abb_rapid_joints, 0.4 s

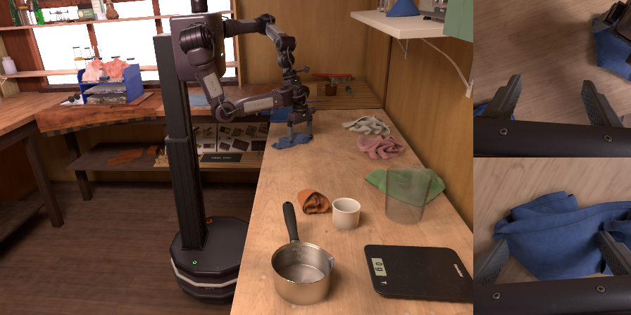R joints 11 -6 -24 85 -6 -97 80, 474 -32 902, 0 0 -100, -77 -64 0, 102. L joints 90 41 -106 112 -64 -16 133, 465 114 1021, 24 -11 -96, -42 -91 0, 68. Torso joints 875. Base. Camera 407 -1584 1514, -14 90 -42, 99 12 -7
T_ROB_R: MoveAbsJ [11.2,-5.8,-23.5,84.8,-6.4,-97.3,80.5], vmax, fine, tool0;
T_ROB_R: g_MoveTo 101.8;
T_ROB_L: MoveAbsJ [90.4,41.2,-105.9,112.3,-64.1,-16.4,133.2], vmax, fine, tool0;
T_ROB_L: g_MoveTo 68.3;
Set_torso [874.5];
Set_base [0.0,0.0,0.0];

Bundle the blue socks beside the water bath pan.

T_ROB_R: MoveAbsJ [11.2,-5.6,-23.5,83.9,-6.3,-96.3,80.4], vmax, fine, tool0;
T_ROB_L: MoveAbsJ [90.4,41.1,-105.9,112.2,-64.1,-16.4,133.2], vmax, fine, tool0;
Set_base [0.0,0.1,0.0];
